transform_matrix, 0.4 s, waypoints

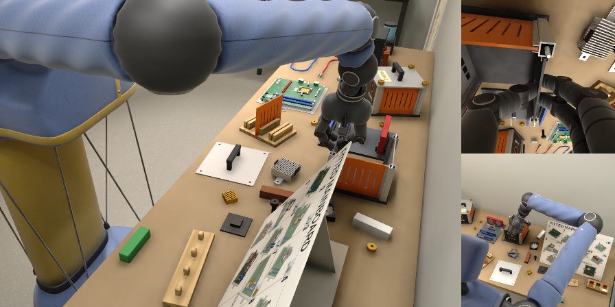R 781 125 107, -7 38 -92, -100 -5 6, 0, tips 0 -11 176, 15 10 177, -15 9 178. Base. Camera 837 -772 662, -30 76 -57, 93 37 1
matrix: 0.021 -0.997 -0.069 0.781 -0.922 -0.046 0.385 0.125 -0.387 0.056 -0.920 0.107; gripper: 0.000; thumb: 0.000 -0.011 0.176; index: 0.015 0.010 0.177; middle: -0.015 0.009 0.178
base: 0.000 0.000 0.000

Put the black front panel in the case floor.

matrix: 0.021 -0.998 -0.067 0.781 -0.921 -0.045 0.386 0.125 -0.388 0.054 -0.920 0.102; thumb: 0.000 0.000 0.172; index: 0.015 0.003 0.174; middle: -0.015 0.001 0.175
